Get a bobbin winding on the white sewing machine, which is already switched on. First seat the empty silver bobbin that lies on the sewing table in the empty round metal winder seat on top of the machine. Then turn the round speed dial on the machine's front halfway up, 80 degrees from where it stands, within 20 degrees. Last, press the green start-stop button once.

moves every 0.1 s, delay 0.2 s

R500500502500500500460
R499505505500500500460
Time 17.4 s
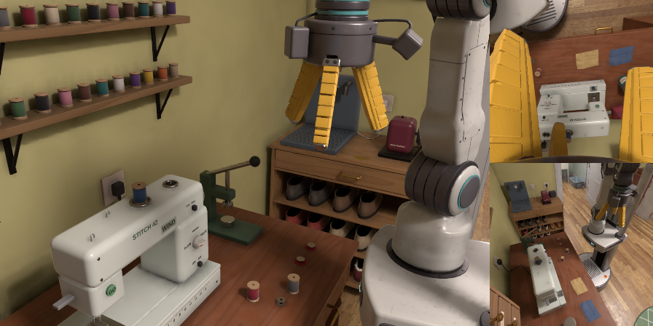C523 R531548383500600500466500406101e584501421

R499514510500501500460
R498525516500503500460
R497535522500503500460
R497541526500504500460
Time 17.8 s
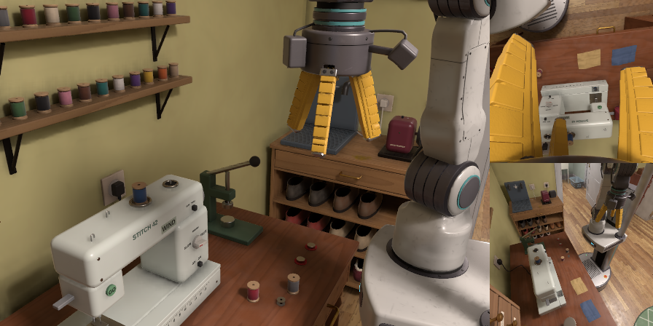C523 R531552386500600500465500406088e585501422

R498543528499505501460
R498543528499505501466
R497543527500505500500
R497544527500505500500
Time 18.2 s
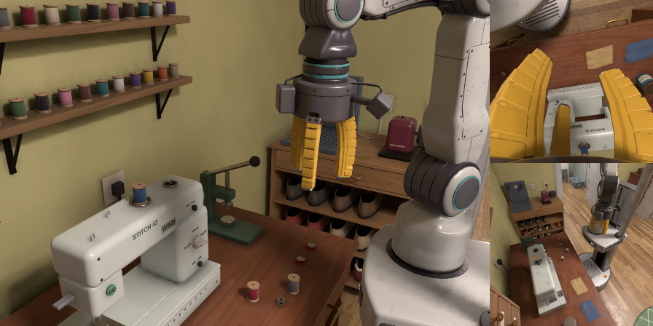C523 R530571397500600500459500409055e589501426

R497544528500506500500
R497544528500506501500
R497544528500506501500
R497543528500506501500
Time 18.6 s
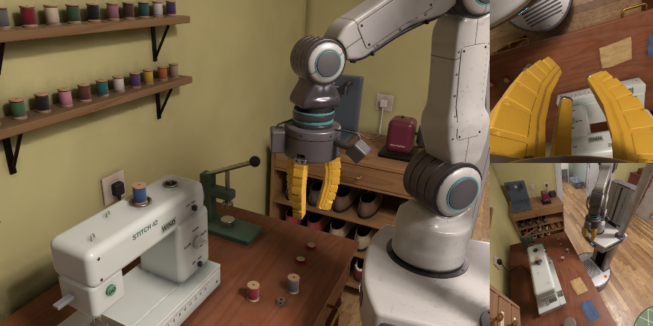C523 R529591409500600500451500413035e587501426

R497543527500507500500
R497544527500507500500
R497544528500506501500
R497544528500506501500
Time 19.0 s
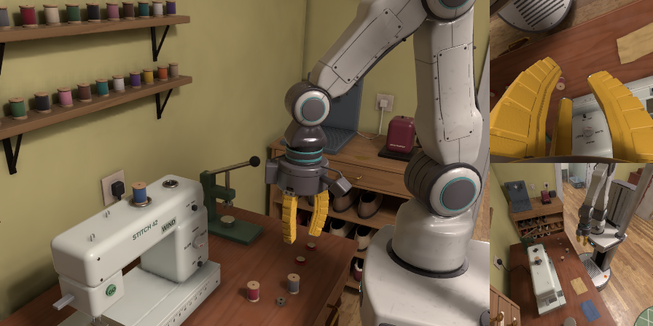C523 R528610421500600500443500418035e577502426

R497544527500506501500
R497544527500506501500
R497544528500506501500
R496545528500506500500
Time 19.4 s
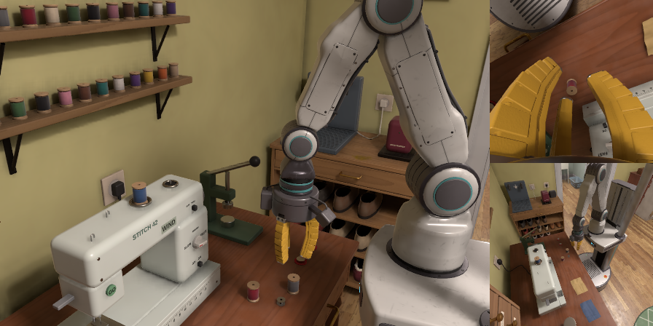C523 R527630432499600500435500424035e559508430

R496545527500506500500
R497543527500506501500
R498541526500505501500
R498534521500504501500
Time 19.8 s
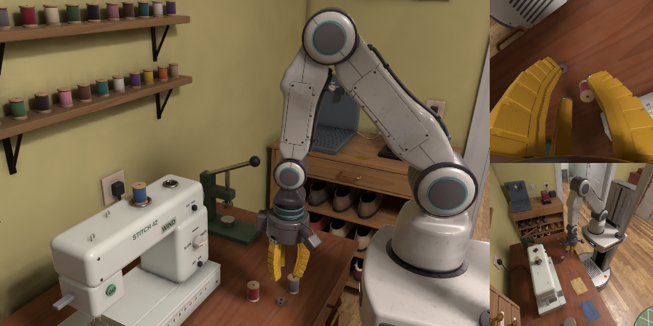C523 R525650444499600500428500430035e539522440

R498524515500503501500
R499513509
R500505504
hold
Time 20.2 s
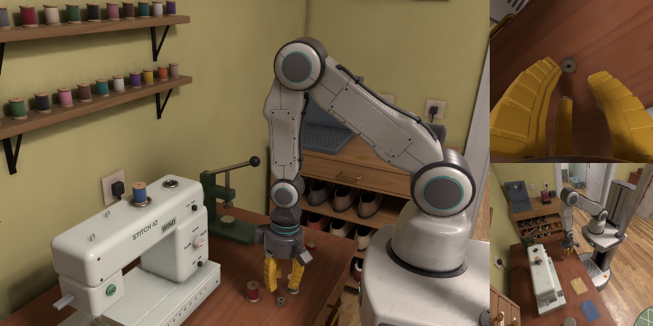C523 R525664452499600501425499434035e529535451

hold
R501508499
R502517499500500499500
R502521499
R502521499500500499500
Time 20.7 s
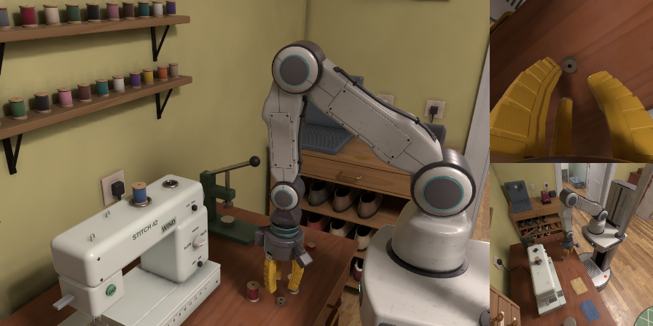C523 R525665453498600501425499434035e527538452

R501518500
R500513500500500500479
R500507500
R500504501
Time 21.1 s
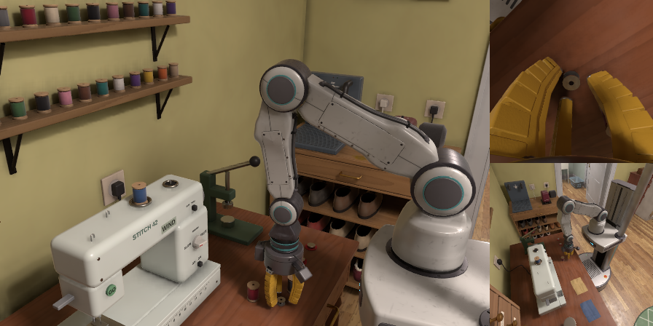C523 R525675452500600500425500434035e522547453

hold
hold
hold
hold
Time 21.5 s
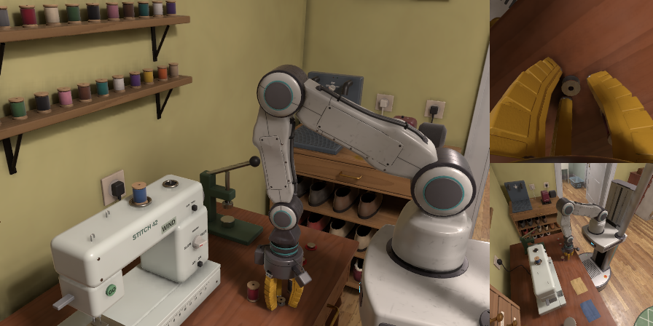C523 R526676452500600500425500434031e521549453

hold
hold
R500492501
R500482501
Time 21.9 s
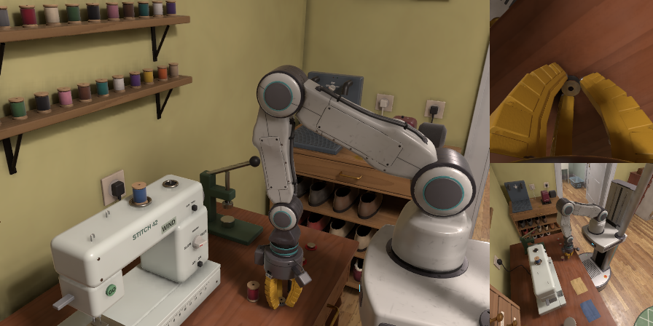C523 R525677452500600500425500434019e521549454

R497469501
R491458502
R483453504500499500500
R477453506
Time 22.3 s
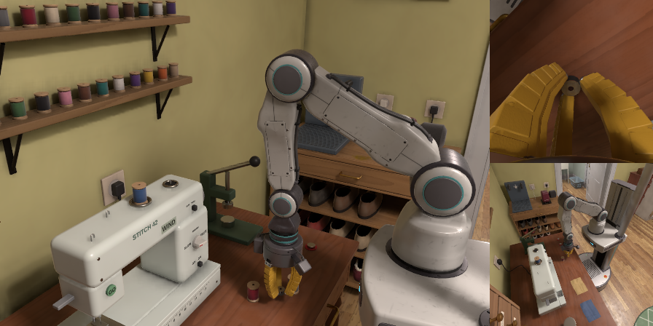C523 R524666452499600500425500434019e525541452

R473453507
R472453507500499500500
R473454507
R473454507500499500500
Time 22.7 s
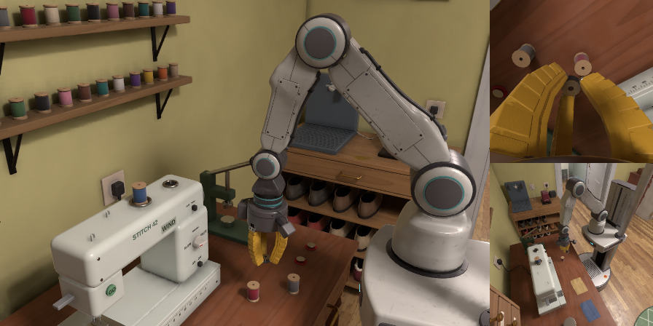C523 R514645455499600500425500434019e538525447

R472454508
R472454508500499500500
R472455507
R471456507
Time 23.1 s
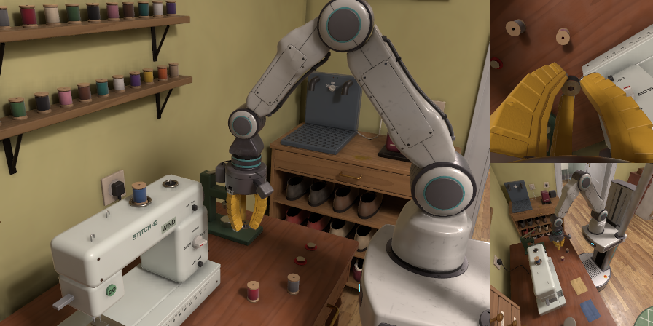C523 R502624458499600500426500432019e546517444

R467458509
R464461510500499501500
R461468510
R459474510
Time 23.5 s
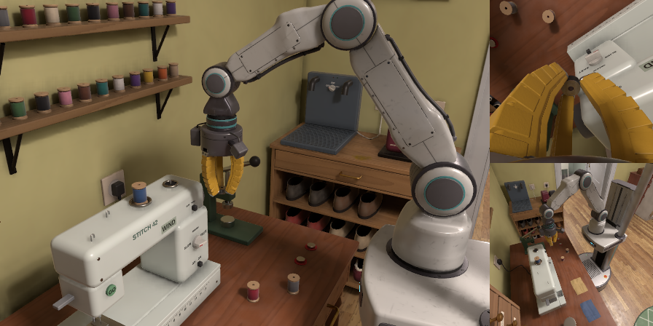C523 R488604461499600500427499432019e547516443

R461482510
R465489509500499500500
R468493509
R472496508
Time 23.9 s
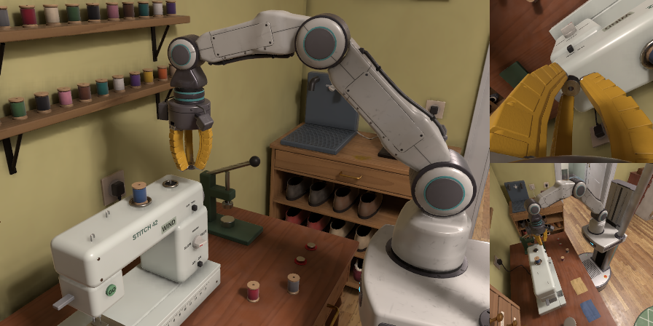C523 R471593465499600500427499431019e537524446

R477499506
R484501504
hold
hold
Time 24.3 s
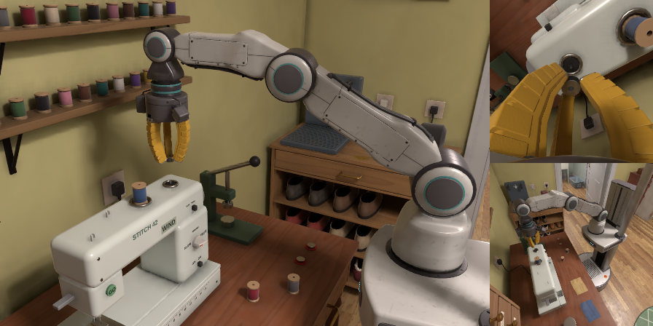C523 R460591468499600500428499431019e525540449

hold
hold
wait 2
R501500502
hold
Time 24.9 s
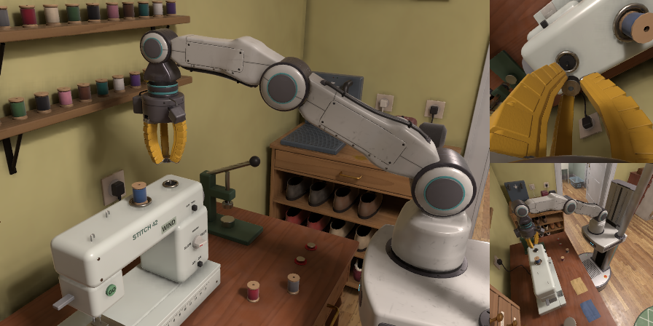C523 R459592468499600500428499431019e522545450

hold
hold
R502510501
R504520501500500499500
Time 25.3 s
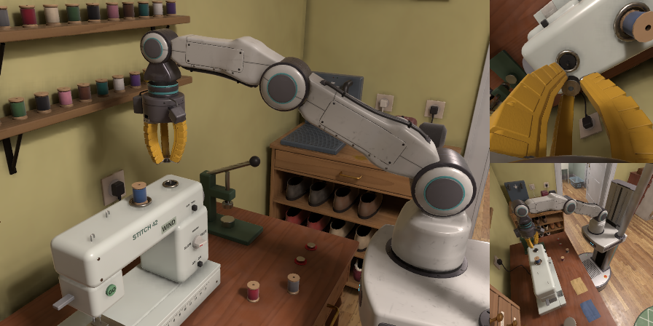C523 R459592468499600500428499431019e522545450

R504522501
R502519502
R502515501500500500500
R501512501
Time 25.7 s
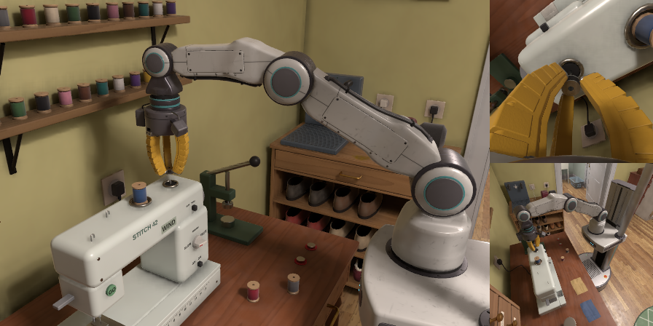C523 R460600468500600500428500431019e524542449

R501510500
R501508500
R501506501
hold
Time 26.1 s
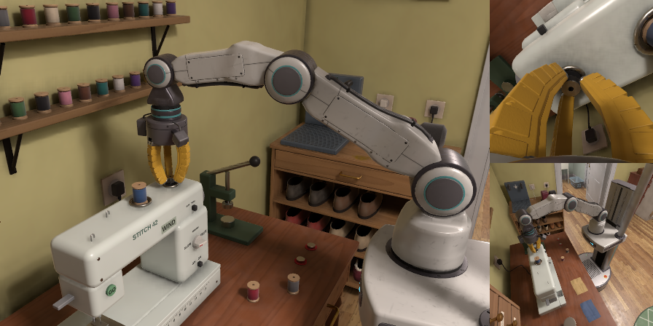C523 R460604468499600500428500431019e524541449

hold
hold
R501503501500500499510
R501503501500500499507
hold
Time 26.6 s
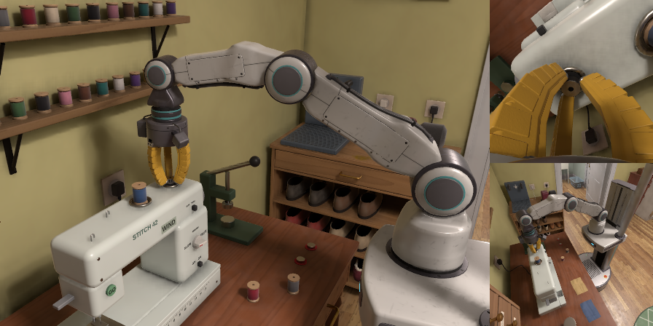C523 R460605468499600500428500431019e524541449

hold
R501498501
R501491501
R501487501500501500471
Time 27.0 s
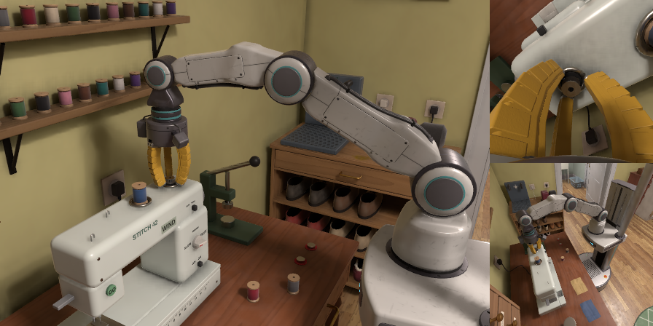C523 R460605468500600500428500431028e524542449

hold
R501498501500500500500
hold
hold
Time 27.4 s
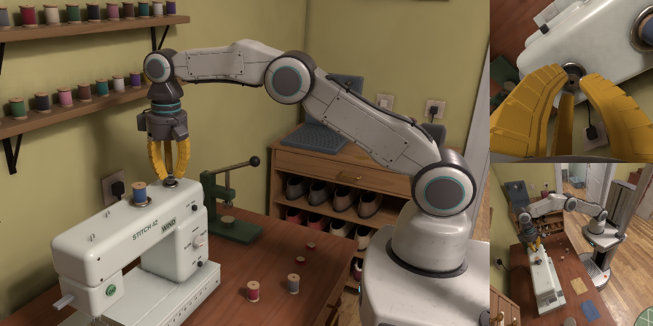C523 R461602468500600500427500431013e524542450

hold
R500501500
R500503500
R501506500
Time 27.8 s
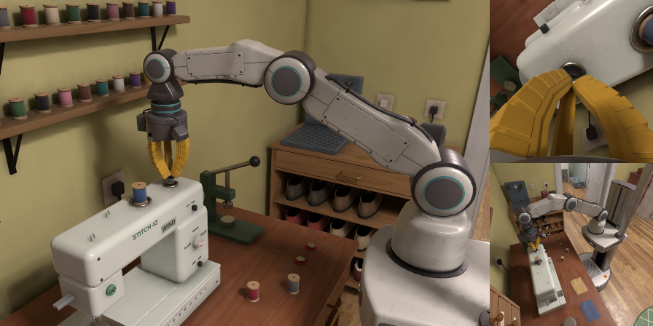C523 R461602469500600500427500431001e524542450

R501509501
R502512501
R502514501
R502518500
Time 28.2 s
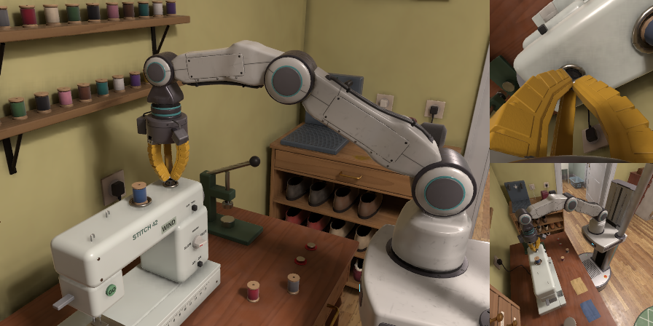C523 R460603468499600500427500431001e524542449

R502522500
R502524500
R502527500
R502527501
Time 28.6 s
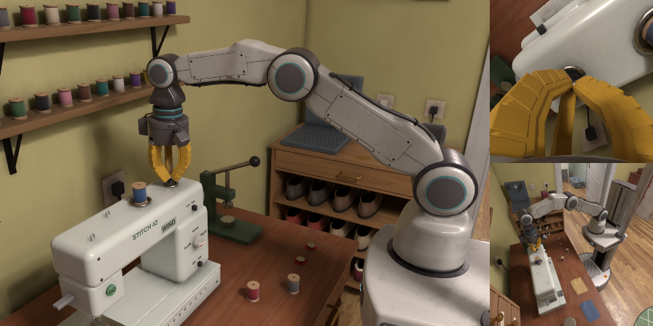C523 R460604468497600501427499431002e525540449

hold
hold
hold
R501515501
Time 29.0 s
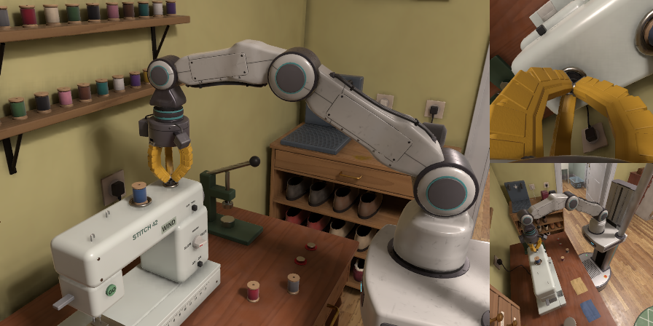C523 R461605468497600501428499431002e525540449

R502505500
R506492498500500499500
R511481495500500502518
R517483491501500505500
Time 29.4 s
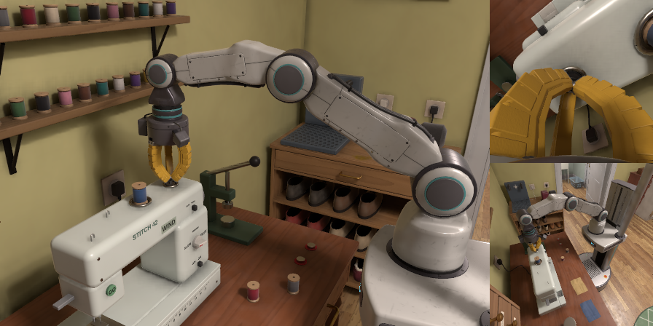C523 R461604468499600500427500431002e525541449

R522495489502501506500
R523503489502501506500
R524506488502500507500
R527510486502501508500
